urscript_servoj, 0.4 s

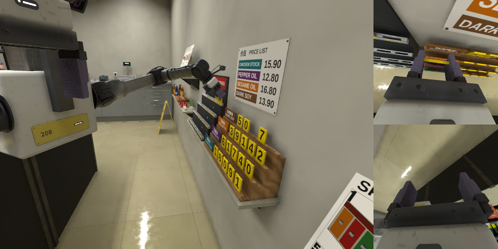R joints 141 41 -123 85 -55 97 -144, 518 -294 420, 0 0 -100, 0 -100 0, 94. L joints 128 73 -116 97 67 -74 57, 564 546 313, 57 36 -74, 53 -85 0, 45. Torso joints 254. Base. Camera 757 -416 454, -35 88 -31, 93 38 2
servoj([2.4537, 0.7177, -2.1419, 1.4899, -0.9536, 1.7009, -2.5186]) # right
rq_move(0) # right
servoj([2.2277, 1.2661, -2.0284, 1.7007, 1.1676, -1.2989, 1.0023]) # left
rq_move(132) # left
set_torso([0.254])
set_base([0.000, 0.000, 0.0000])

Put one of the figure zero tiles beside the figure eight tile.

servoj([2.4525, 0.7173, -2.1424, 1.4900, -0.9546, 1.6997, -2.5186]) # right
servoj([2.2668, 1.4268, -1.9680, 1.6205, 1.1862, -1.3060, 0.7408]) # left
rq_move(159) # left
set_torso([0.255])
set_base([0.000, 0.000, 0.0003])
